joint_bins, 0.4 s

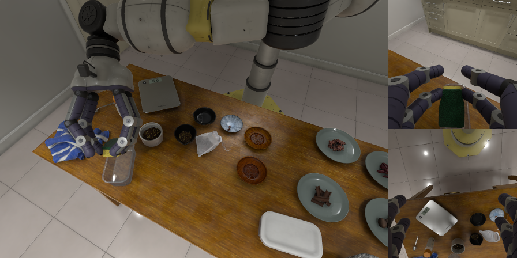R joints 114 -1 -98 88 -65 83 143, 548 157 992, 0 0 -100, -56 83 0, 202, tips 29 -117 235, 29 116 235, -29 116 235, -29 -116 235. L joints 89 23 -100 65 -137 101 20, 968 486 880, 29 76 -59, 93 -37 -2, 37, tips 29 32 235, 29 -31 234, -29 -32 235, -29 32 235. Torso joints 553. Camera 858 831 1342, -23 -54 -81, -92 40 -1

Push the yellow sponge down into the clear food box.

129 128 129 128 129 128 128 255 128 128 128 128 128 128 128 128 128 128 128 128 130 121 119 123 129 128 135 47 128 128 128 128 128 128 128 128 128 128 128 128 126
